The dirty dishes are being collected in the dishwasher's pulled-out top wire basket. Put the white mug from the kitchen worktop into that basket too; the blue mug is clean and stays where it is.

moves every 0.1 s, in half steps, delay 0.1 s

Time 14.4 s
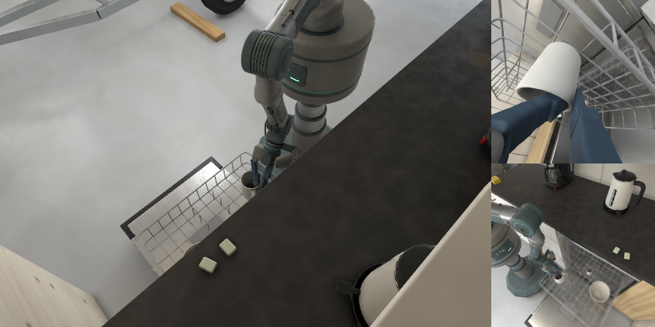C556 R499784414471576442591502458005e506642430

R499494501500500500500
R499494501
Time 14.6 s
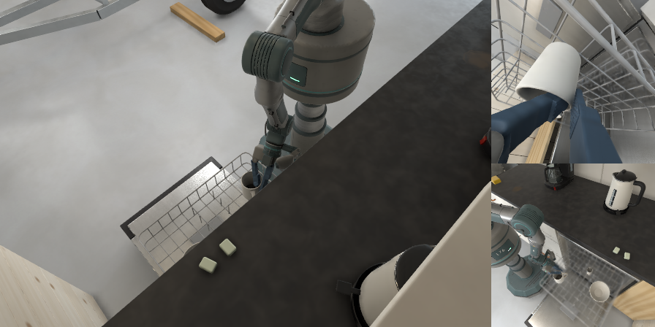C556 R499784414471576442591502458005e506643430

hold
R500500503
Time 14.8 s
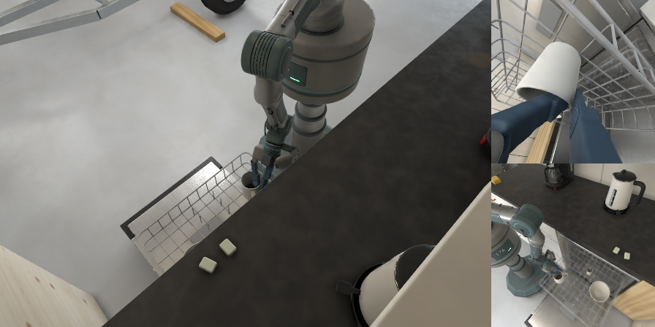C556 R499784414471576442591502458005e506643430

R497504503
R496506504
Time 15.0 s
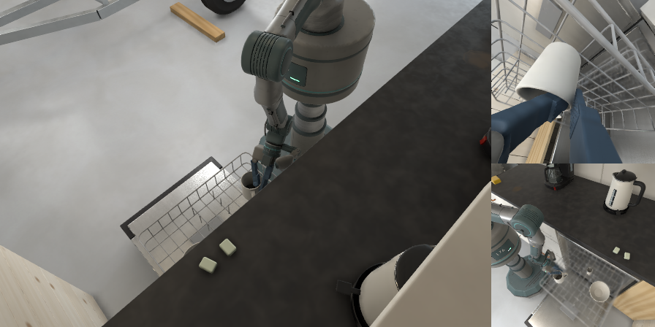C556 R499784414471576442591502458005e506643430

R496506504
R497506506500502500500
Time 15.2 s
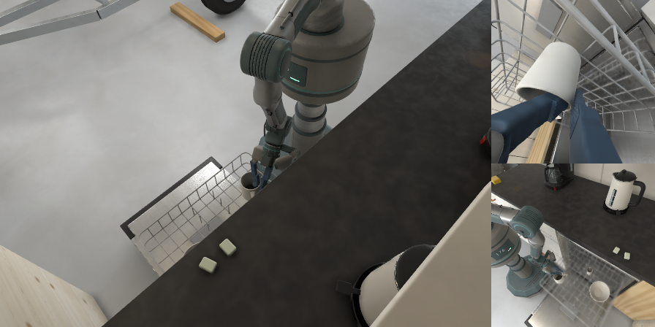C556 R498785414471576442591502458005e505644430

R499506504
R500506503
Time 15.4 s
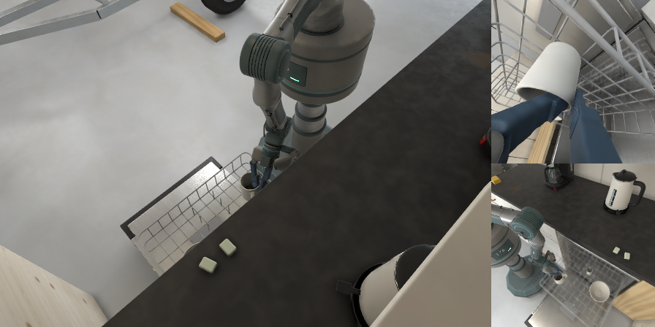C556 R498787414471576442590502457005e505645431

R499506501
R499506501
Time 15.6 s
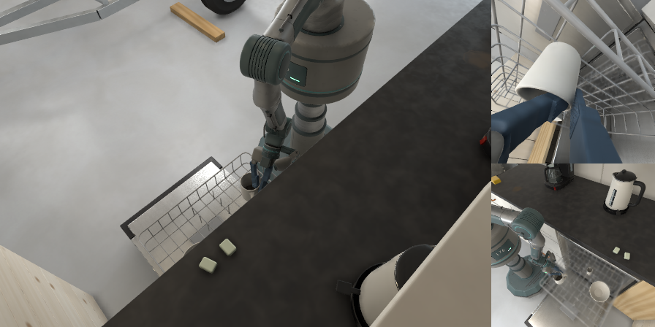C556 R498788414471576442590502457005e505646431

R500506503
R500496503
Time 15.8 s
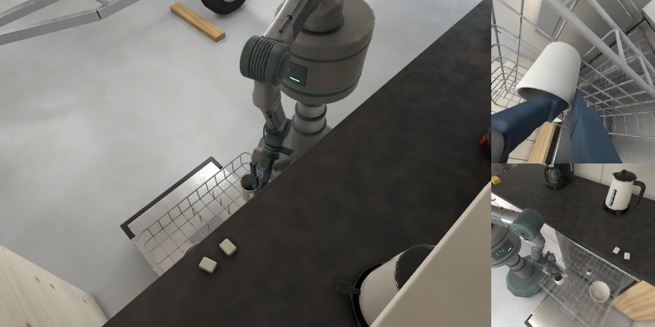C556 R498788414471576442590502457005e505647431

hold
hold
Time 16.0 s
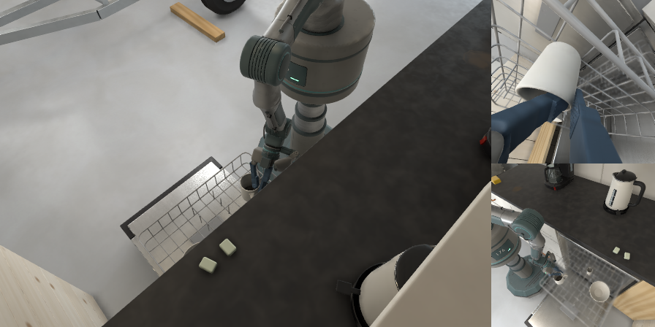C556 R498788414471576442590502457005e505647431

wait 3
R501498501500500500525
hold
hold
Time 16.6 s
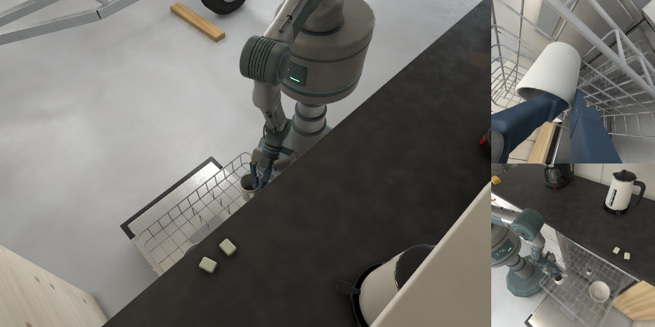C556 R498788414471576442590502457005e505647431

hold
hold
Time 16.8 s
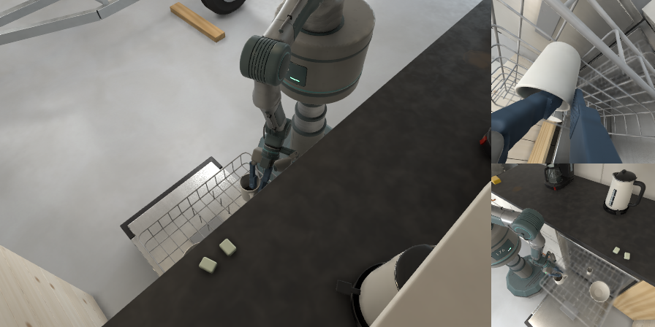C556 R498788414471576442590502457027e505647431

R500496503
hold
R504492504
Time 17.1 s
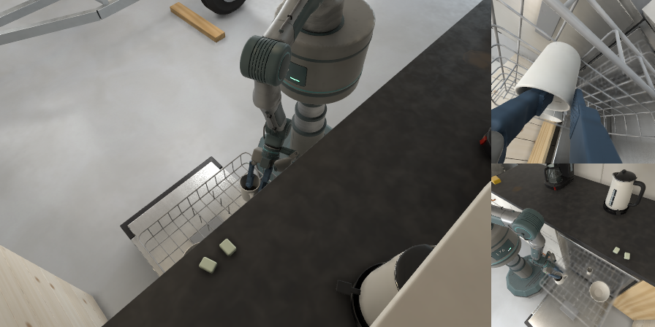C556 R498788414471576442590502457031e505647431

R510486507499498499500
R513474516
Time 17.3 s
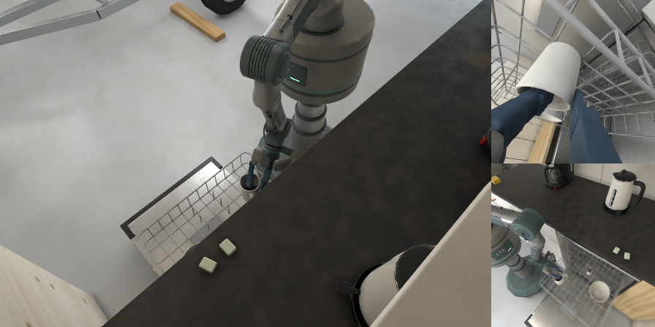C556 R498788415471576442590502457031e505647431

R511460523
R515442530
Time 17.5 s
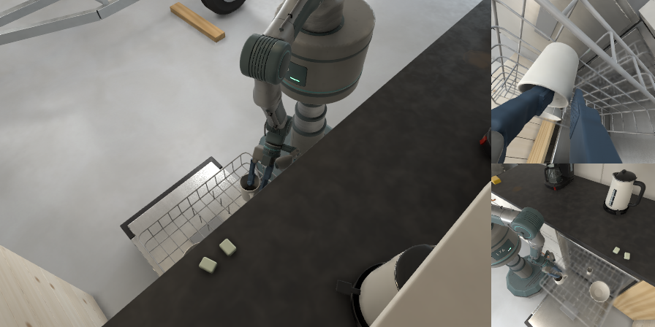C556 R500786416472576442591501458031e505645431

R518428533500500500540
R517416534500500500540
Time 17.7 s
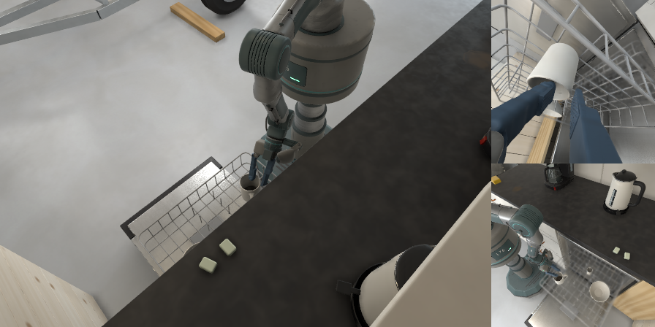C556 R501780419472576442591501458031e505640431

R515410533499500501540
R514412528499500501535
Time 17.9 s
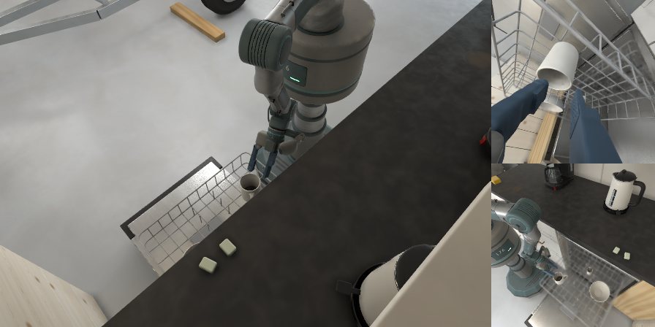C556 R503771422472576442591501458055e505633431

R513420524
R508434520
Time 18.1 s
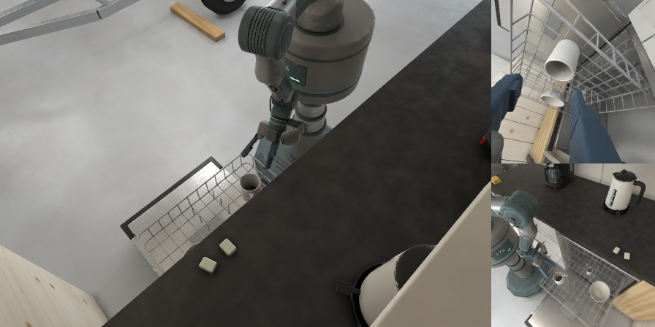C556 R504762426472576441591501458088e506625431

R506448517
R506468511
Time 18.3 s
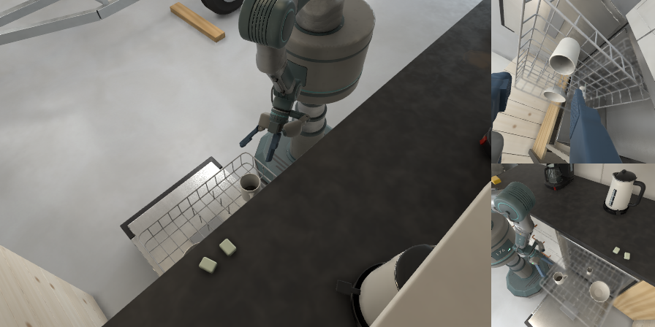C556 R505754428472576441591501458090e506618432

R503486506
hold
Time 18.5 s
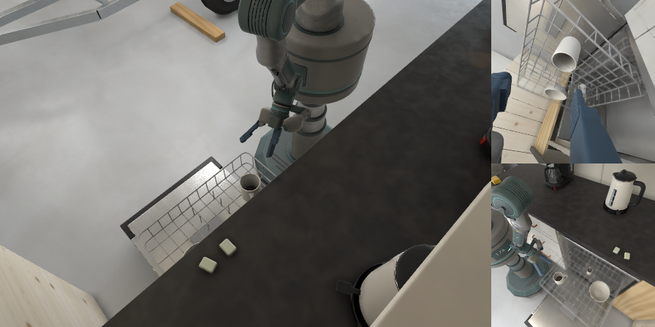C556 R506751429472576441591501458090e507615433

hold
hold
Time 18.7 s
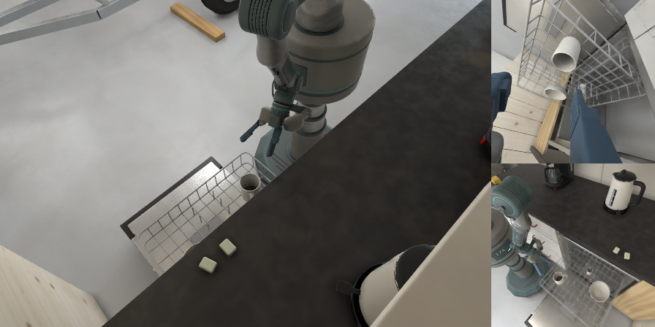C556 R506750429472576441591501458090e507615433

hold
R500498500
R500500500
R500500500
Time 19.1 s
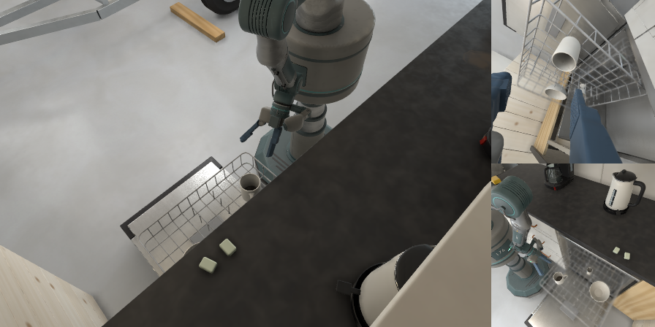C556 R506751429472576441591501458090e507615433

hold
hold
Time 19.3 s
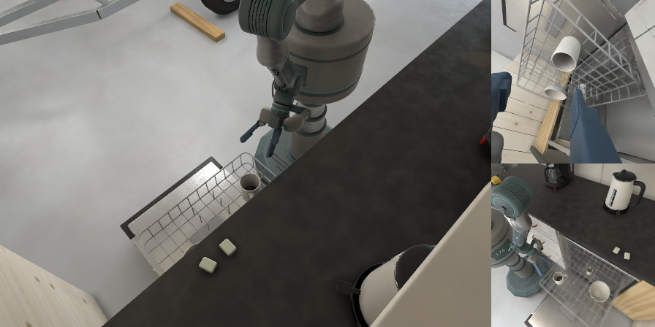C556 R506751429472576441591501458090e507615433

hold
hold
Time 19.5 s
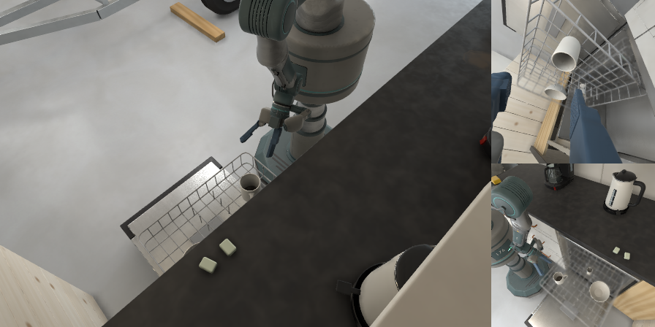C556 R506751429472576441591501458090e507615433

hold
hold
